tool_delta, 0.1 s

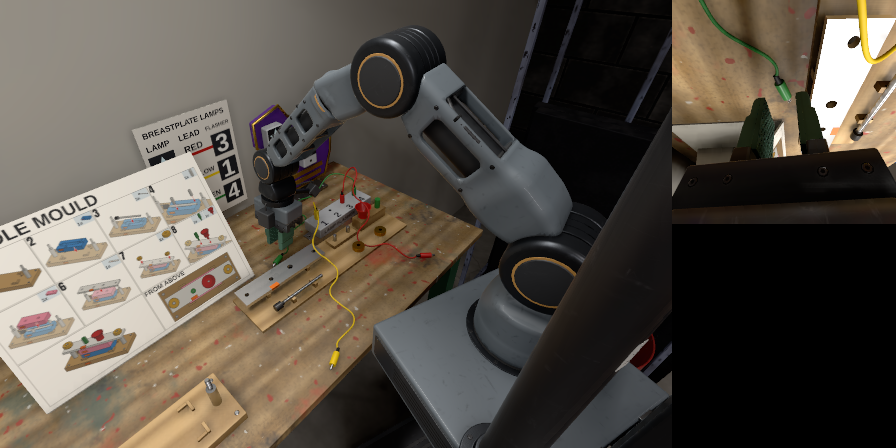R -140 554 629, -6 99 -10, 81 0 -58, 25. Base. Camera 618, -1 63 78, 100 2 0

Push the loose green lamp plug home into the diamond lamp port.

R501499506500500497500 B500500500
